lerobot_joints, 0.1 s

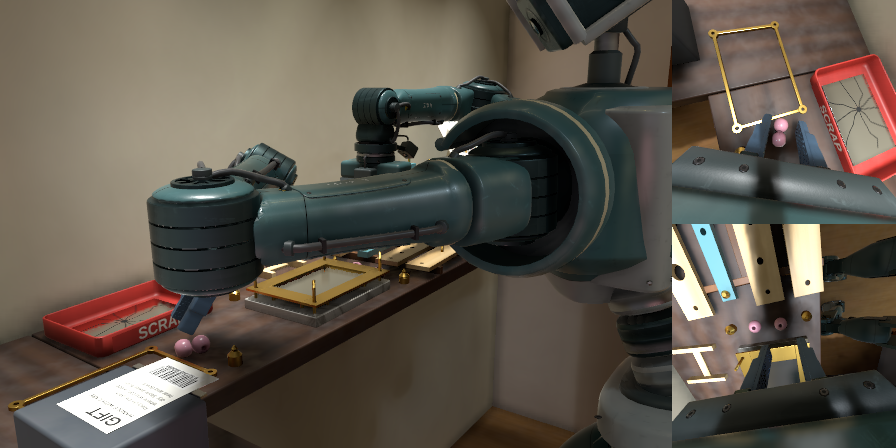R joints 102 20 -90 106 -78 91 -9, 382 -17 937, 0 0 -100, -100 -9 0, 36. L joints 87 68 -87 127 60 -107 -63, 410 364 902, 26 48 -83, 89 -46 1, 34. Torso joints 302. Base. Camera -194 821 1191, 60 -76 -23, -79 -62 -2
{"right_j1.pos": 101.7, "right_j2.pos": 19.8, "right_j3.pos": -90.0, "right_j4.pos": 106.0, "right_j5.pos": -78.5, "right_j6.pos": 90.5, "right_j7.pos": -9.1, "right_grip.pos": 33, "left_j1.pos": 87.5, "left_j2.pos": 68.4, "left_j3.pos": -87.4, "left_j4.pos": 127.2, "left_j5.pos": 59.6, "left_j6.pos": -106.7, "left_j7.pos": -63.4, "left_grip.pos": 31, "t1.pos": 301.5, "forward.pos": 0.0, "left.pos": 0.0, "turn_left.pos": 0.0}

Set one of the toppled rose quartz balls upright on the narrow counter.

{"right_j1.pos": 98.7, "right_j2.pos": 21.9, "right_j3.pos": -92.4, "right_j4.pos": 107.4, "right_j5.pos": -81.9, "right_j6.pos": 88.5, "right_j7.pos": -10.4, "right_grip.pos": 33, "left_j1.pos": 87.5, "left_j2.pos": 68.5, "left_j3.pos": -87.4, "left_j4.pos": 127.3, "left_j5.pos": 59.6, "left_j6.pos": -106.7, "left_j7.pos": -63.4, "left_grip.pos": 31, "t1.pos": 301.5, "forward.pos": 0.0, "left.pos": -0.1, "turn_left.pos": 0.0}
